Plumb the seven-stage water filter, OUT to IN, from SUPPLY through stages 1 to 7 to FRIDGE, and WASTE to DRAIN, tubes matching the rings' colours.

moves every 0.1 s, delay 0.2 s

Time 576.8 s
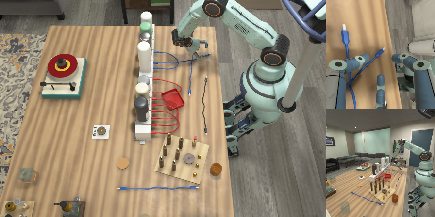C560 R559848555561575526569467435052t500466647i530517647m471517647e559724519

R506516503t500505500m504498500
R507519504500499500500t500505500i495497500m504498500
R507520503501499500500t500505500i495497500m504498500
R506517503501499500500t500505500m504498500
R504513502t500505500i495497500m504498500
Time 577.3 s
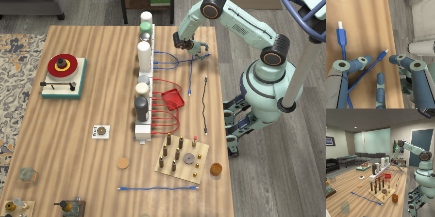C560 R562855556561574527569466436040t500473647i524514647m475514647e557729521

R502509501t500505500i495497500m504498500
R501506500t500505500i495497500m504498500
R500504500t500504500i495497500m504497500
R501505500t500504501i495497500m503497501
Rt500503501i495497500m503497501
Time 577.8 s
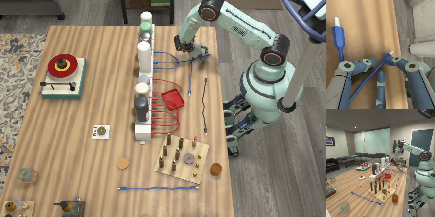C560 R563860557561574528569467436024t500482646i517510647m482512646e556734523

R501504500t500502502i495497500m502497501
Rt500503501i495497499m503496500
Rt500502501i495497499m503496500
Rt500503501i495497500m503496500
Rt500503501m503496500
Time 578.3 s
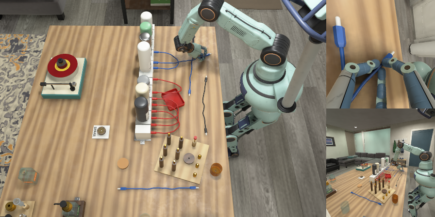C560 R563861557561574528569467436008t500490646i510506647m489509646e555734523

R501501500t500503501i495497500m503496500
R502498500t500505500i494497499m504495499
R502494500t500506499i494497499m505494499
R501485500t500503499i494496499m506494499
R500478500t500502499i494496499m507494499
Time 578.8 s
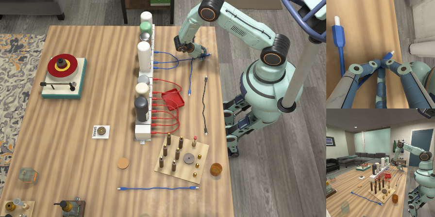C560 R563860557561574528569467436003t500492648i506504648m490508648e556734523

R501473500t500511495i489493493m512491493
R501472500t500527483i471484475m530482475
R500475500t500539470i461478454m542475454
R500482500t500541466i459475448m544474447
R500491500t500540466i460475448
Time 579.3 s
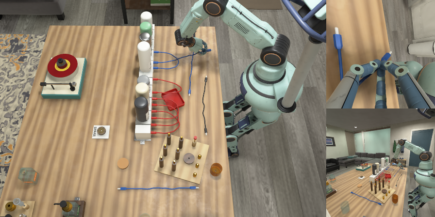C560 R563847557561574528570467436000t500493648i502503647m492506649e560724521

hold
hold
hold
Rt500512490i485489486m517489487
Ri500498496m511492491
Rm512492491
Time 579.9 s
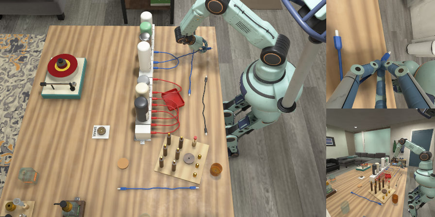C560 R563844557561574528569467436000t500494648i502503647m492506648e562721520

Ri497497495m513492490
Ri495495493m514491489
Rm515491489
Rm515490488
hold
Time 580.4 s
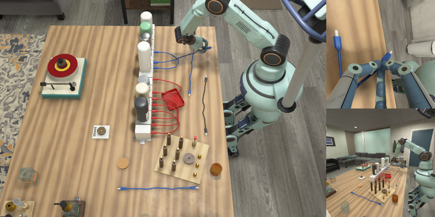C560 R563844557561574528569467436000t500493645i503504644m492506647e562721520

Rm516489488
Rm516489488
Rm516489487
hold
hold
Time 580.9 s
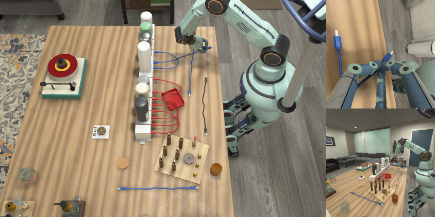C560 R563844557561574528569467436000t500494645i503504642m492507646e562721520

R499500500500497500500
R496500501500494499500
R492499501500489499500
R488499501500484500500
R485500501500479500500
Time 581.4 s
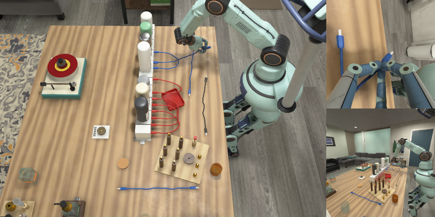C560 R562844557560574532573466441000t500494645i503505642m492507646e562721519

R482500502501475499500
R482500502501475499500
R482500502501474500500
R482500502501474500500m517488487
R482499503501474500500
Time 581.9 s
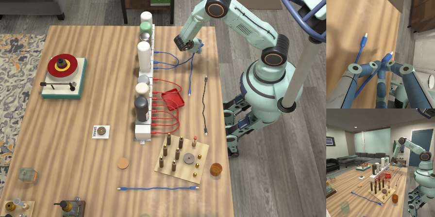C560 R553844559542573554591465476000t500494645i503505642m492507646e561719512

R482499503501475500500
R483500503501475500500
R483500503501475500500
R483499504501474500500
R483499504501474500500
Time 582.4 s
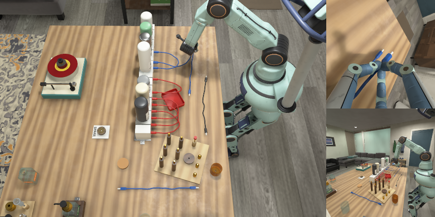C560 R542844561512572569591465520000t500494645i503505642m492507646e561716509

R482500504501474500500
R482500504501475500500
R482500504501475501500
R483499504501474501500
R482499504501473500500
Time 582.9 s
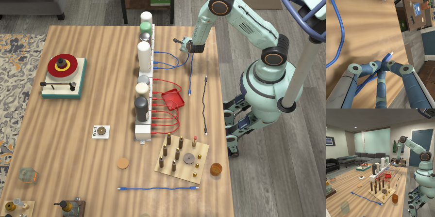C560 R532844563480571568572464559000t500494645i503505642m492507646e563715511

R482500505500473500500
R481500505500474501500
R482499505501475501500
R481499505501473501500
R482500505500474501500
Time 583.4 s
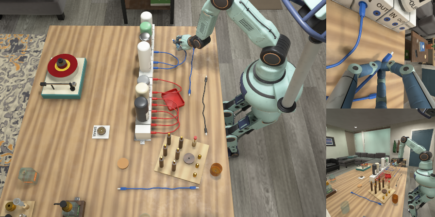C560 R521844565450570551537464586000t500494645i503505642m492507646e567714520

R482500505500473501500
R481499505500473501500
R482500506500474501500
R483502506500476501500
R484504505500478501500
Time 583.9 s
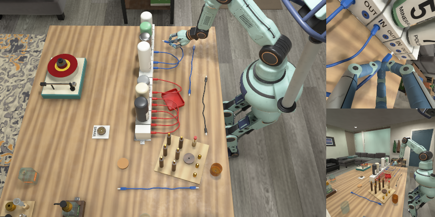C560 R511843567431569522493463593000t500494645i503505642m492507646e571717532

R487510503500483500500
R491515502500489500500
R494517501
R496515500
R498511500
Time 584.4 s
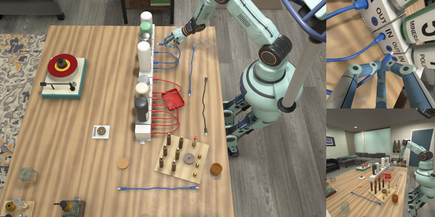C560 R504849569427568500466463587000t500494645i503505642m492507646e572725541

R499507500
hold
hold
hold
hold
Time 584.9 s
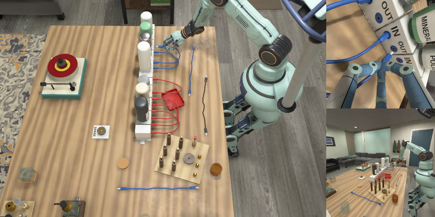C560 R503853569427568500466463587000t500494645i503505642m492507646e570729542

R499500500500499500500
R497499499
R497499498500499500500
R497499497500498501500
R496500498
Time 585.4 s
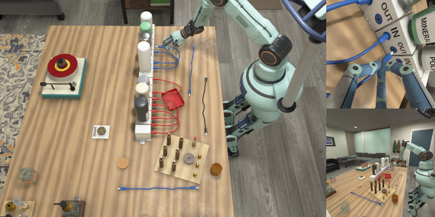C560 R502853568427568499465463586000t500494645i503505642m492507646e570729542

R495501500
R495502502
R496503502
R496503501
R495500500
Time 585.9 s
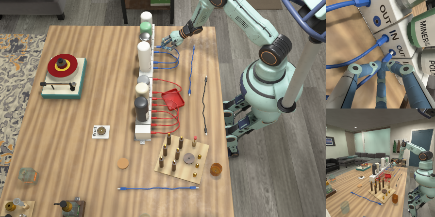C560 R500853568426567498464463586000t500494645i503505642m492507646e569730542

R493498499
R491498499501500500500
R490499499
R489500499
R487500499m517489487
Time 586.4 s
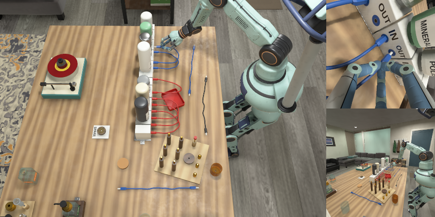C560 R499853568427568499464463586000t500494644i503504642m491506645e568731542

R486500499m518490487
R485499500i496495497m519492486
R485499500m520493486
R489501500
R487500500i495493497
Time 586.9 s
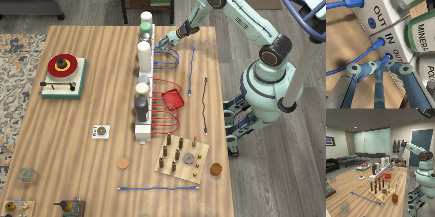C560 R496853568427568499464463586000t500493645i502504641m489502644e567732541

R485500500i493490495
R484499500500500501500i490487493
R483500500i489484490m521493485
R481500500500499501500i489483489
R499502500500500500500i490482487m525498485
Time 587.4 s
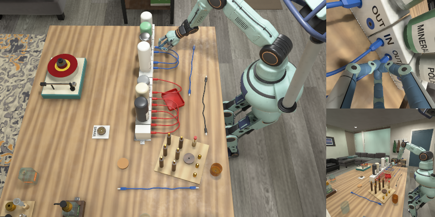C560 R494853568427569499464464586000t500491645i499501640m487499644e567732541

Rt500524485i494485490m528502485
Rt500525484i499494497m527502486
Ri501497498
Ri501497499
Ri501496499
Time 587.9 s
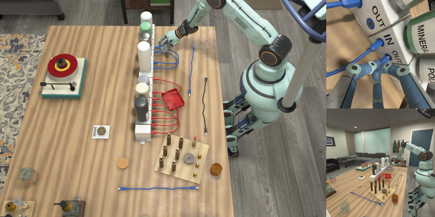C560 R495853568428569499464464586001t500492645i496502639m486499642e567731541

R499500501
R502500501t500522485
R503500501
R503500500t500522485
hold
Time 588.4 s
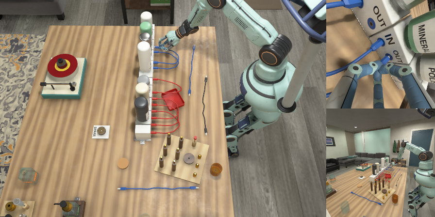C560 R495853568428569499464463586001t500494645i497504639m486500642e567732541

hold
Rt500518487i505497502m522499491
Rt500483501i522506508m492509505
Rt500476501m491511506
Rt500474501i519508507m490513506
Rt500488501i509503502m496508502
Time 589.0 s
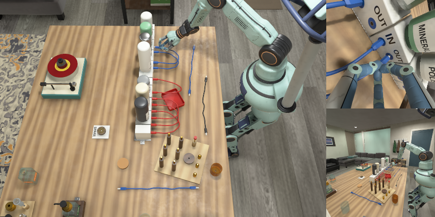C560 R496853568427569499464463586006t500491645i505507642m485504644e567731541

R500500500t500502501m501502500
Rt500507501m503499499
Rt500506500
hold
hold
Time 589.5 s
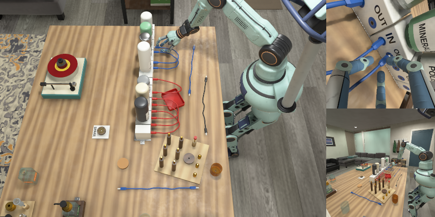C560 R496853568427569499464463586030t500477647i519511646m480513647e567731541

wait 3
R501501501
R503501501500502502500
R505501501500502503500
R505501501500502503500
R504500501
hold
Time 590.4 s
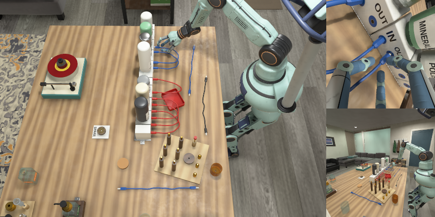C560 R497854569426567500467463587029t500478646i519511646m480512647e568732541

hold
R499500500t500501500i499500500m502498499
R498500499t500505500i496498500m505497499
R498500499
R498500499t500505500i496498500m504498500
Rt500505500i496498500m504498500
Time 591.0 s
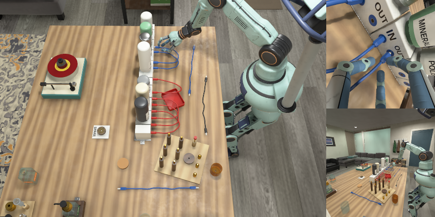C560 R498854569425566501468462587026t500480646i518511646m482511647e568732542

R500500500t500504500i496498500m503498500
Rt500505500i496497500m504497500
Rt500505500i496497500m504498500
Rt500505500i496497500m504498500
Rt500505500i496498500m504498500
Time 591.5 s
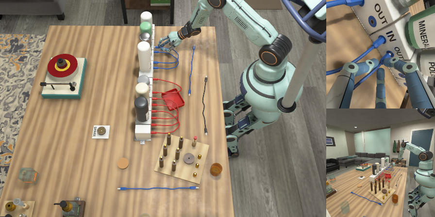C560 R497854568425566501468462587012t500487646i513507647m487507646e567732541

Rt500505500i495498500m505497500
Rt500506500i495498500
Rt500502499i495497500m506496499
Rt500512492i501500500m508495495
Rt500515489i502501499m515491490
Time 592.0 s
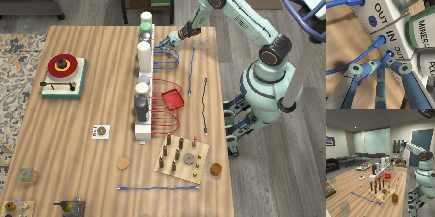C560 R498853568425566501468462587004t500491648i507504647m490506648e568732542

Ri494496494
Rm515491489
Rm515491489
Ri494496496
Rm516490488
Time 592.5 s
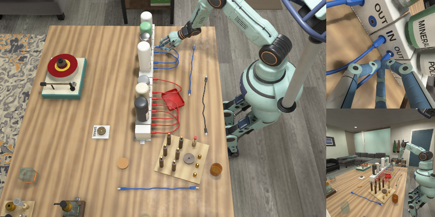C560 R498853568425566501468462587000t500493646i506504645m492506647e568732542

hold
Rm516489487
hold
hold
R497500500m517488487
R494500500
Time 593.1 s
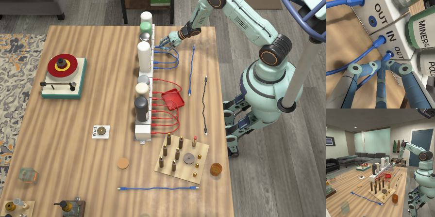C560 R497853568425566501468462587000t500494645i504504644m491507646e568732541

R492500500
R490500500
R489500500
R488500500499500501500
R488500500m517489487
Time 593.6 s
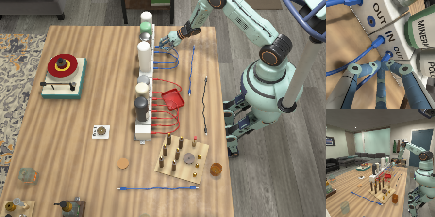C560 R497853569425567501468463587000t500494645i503504643m491507645e567732541

hold
Rm518489486
hold
hold
R488500499
R487500499
